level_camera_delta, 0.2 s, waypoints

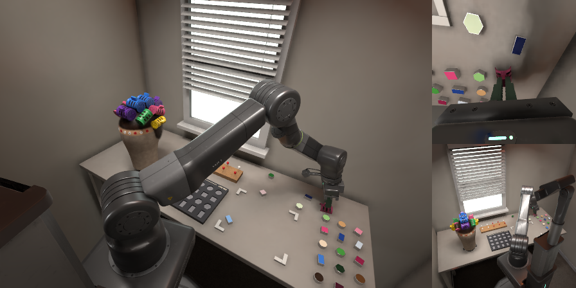R 498 638 559, 24 97 -9, 32 0 95, 6. Base. Camera 672, 4 56 83, 100 -6 0

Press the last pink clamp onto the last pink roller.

R499498500500500500494 B500500500
